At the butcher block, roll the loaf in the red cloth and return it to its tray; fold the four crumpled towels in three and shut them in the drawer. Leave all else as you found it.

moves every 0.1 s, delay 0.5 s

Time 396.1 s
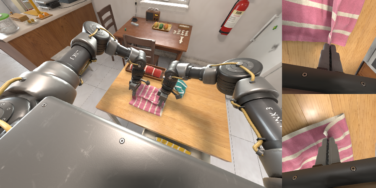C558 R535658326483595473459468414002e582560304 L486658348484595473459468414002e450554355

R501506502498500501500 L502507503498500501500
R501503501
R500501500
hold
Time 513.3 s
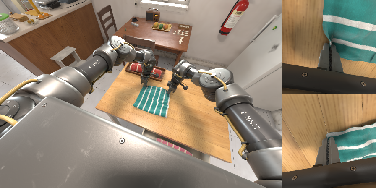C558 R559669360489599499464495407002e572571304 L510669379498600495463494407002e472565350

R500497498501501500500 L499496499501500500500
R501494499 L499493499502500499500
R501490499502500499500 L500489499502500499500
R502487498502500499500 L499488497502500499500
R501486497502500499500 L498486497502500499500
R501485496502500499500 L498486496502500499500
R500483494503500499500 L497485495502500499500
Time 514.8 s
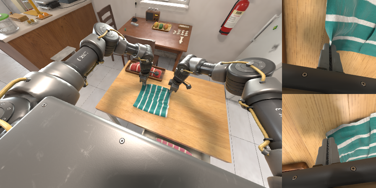C558 R559656354493600507463504407002e590557302 L508656373501600503463503407002e459553354

R490490469504500496500 L489491471505500498500
R490493470504500496500 L489494472504500498500
R490498472503500497500 L489498474504500498500e494497501
R490502473503500498500 L490502475504500498500
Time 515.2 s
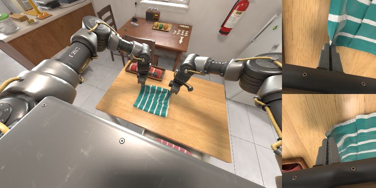C558 R557649346496599512463509408002e597551300 L505651366503600508463509408002e451548355

R491506474503500498500 L491505476504500499500
R491509473504500497500 L491508476504500499500
R491510475504500497500 L491509478504500499500
R492511478504500497500 L491510480504500498500
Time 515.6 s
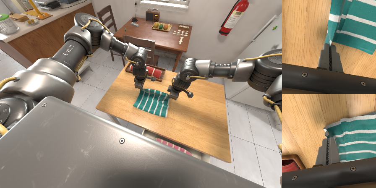C558 R553647335501599517463516409002e600548299 L500649355506599514463516408002e446547356

R493511481503501497500 L492511481504500498500
R494513483503501498500e487508505 L494511484504500499500
R495513485503500498500e486509504 L495512486503500499500
R496514486503500498500 L495512487503500499500
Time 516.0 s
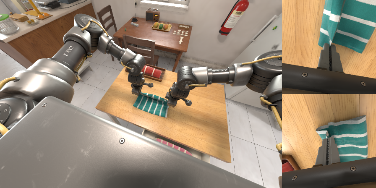C558 R549650325504597522464522409002e597551300 L497651346508598520464521409002e446549356

R496513488503500497500 L495512489503500499500
R497514489 L495513490504500499500
R497513492502500498500 L496512491
R498513493502500498500 L497512492503500499500
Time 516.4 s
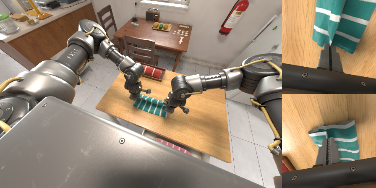C558 R547653319507596526464526411002e594553301 L495654340510597524464526410002e447552355

R498513493503500498500 L498512493503500499500
R498512494503500498500 L498511494503500499500e502518497
R498510495502501498500 L498509496503500499500e499518497
R499507497502501498500 L498506498e496515497
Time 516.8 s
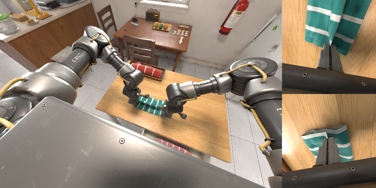C558 R546659314510595529465530412002e589558302 L493659336511595528464530412002e449558355

L499503499502500499500
hold
hold
hold
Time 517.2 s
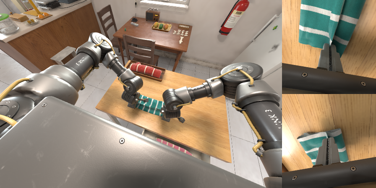C558 R544663312512594532465534413002e586563303 L492663334513594531465534413002e451564354

R500500500500500500510 L500500500500500500510
R500500500500500500508 L500500500500500500508
hold
hold
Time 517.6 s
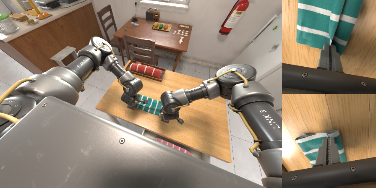C558 R544665311513593533465536413002e583565303 L492665333514593533465536413002e450568353

L500500500
hold
hold
hold
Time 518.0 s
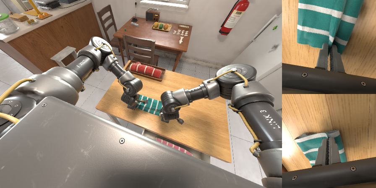C558 R544665311513593533465536413010e583565303 L492665333514593533465536413012e450568353

hold
hold
hold
hold
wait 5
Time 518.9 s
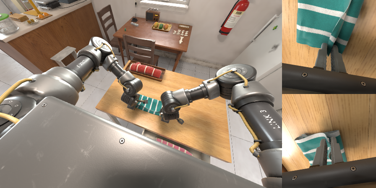C558 R544665311513593533465536413010e583565303 L492665333514593533465536413010e450568353

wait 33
R500500500500500500510 L500499500500500500510
hold
hold
hold
R500501499497500501500 L500501500497499501500
R500502499492500503500 L499502499491499504500
R501502500487500505500 L499502500487500506500
R501502501485500506500 L500502500485501506500
R500502500484500506500 L501502499484500506500
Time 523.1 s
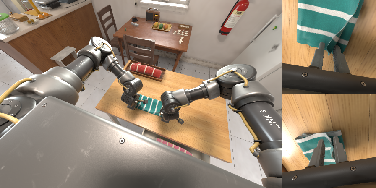C558 R544665311513593533465536413020e583565303 L492665333514593533465536413020e450568353

R500502499484500506500 L500502499484500506500
R498501498487500506500 L500501498486500505500
R499501497490500505500 L498501496490500503500
R497501495494500503500 L498500494494500502500
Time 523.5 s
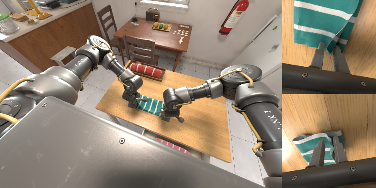C558 R544665311510596525464527411020e588564302 L491665333509597524464526410020e447566354

R498500493495500502500 L497500492495500502500
R496500490495500502500e499497501 L496500490495500502500
R496500490495500502500e500500500 L495500489495500502500
R495500488496500501500e499502500 L494500487496500502500
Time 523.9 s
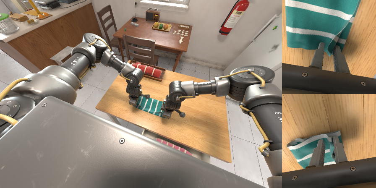C558 R544666311503600505463506407020e594564300 L491666333502600504463505407020e445564354

R495499486e499502500 L494499485
R495498484 L494498483
R495496485 L494496483
R496494489500497500504 L495494488501497500503
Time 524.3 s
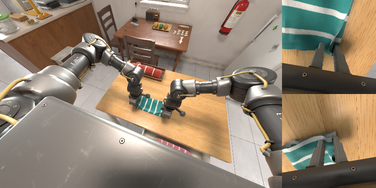C558 R543666308498600496463496407020e594564300 L490666329499600496463495407020e444564354

R497491495501492501500 L497492494501493500500
R499488500501489501503 L500488499501489500506
R500485501501487501500 L501485501501487500500
R501485502501487501504 L501485501501487501504
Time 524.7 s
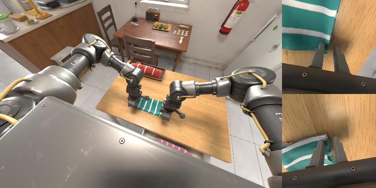C558 R541666303498600494463493407020e594565300 L488666324497600493463493407020e444565354

R501487502502487502500 L500488501501487501500
R501492502502486502500 L501492501501486501500
R501496503502484501500 L501496502500483500500e497495501
R501499504501481500505 L501499502500481500505
